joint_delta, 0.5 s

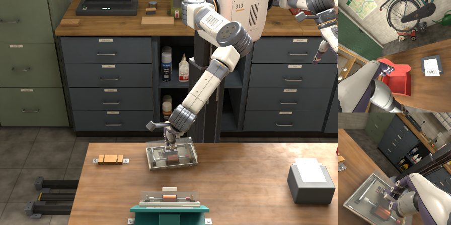R joints 96 8 128 76 -139 -79 134, 378 -517 60, 0 2 -100, -95 30 0, 7, tips 15 34 124, 24 57 125, 7 55 125, -10 43 56, -22 42 51. L joints 94 5 -70 77 54 -97 64, 621 -54 363, 0 0 -100, -100 0 0, 96, tips 15 12 123, 21 -106 124, 4 -106 125, -13 -107 122, -28 -104 102. Torso joints 771. Base. Camera 1360 -1112 1009, -70 42 -57, 51 86 0

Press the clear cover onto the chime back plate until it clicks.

R484508506483507498503493t501516495i499494498m499492497r500499500l501500500 L502492498487500502496500 T499 B500500500
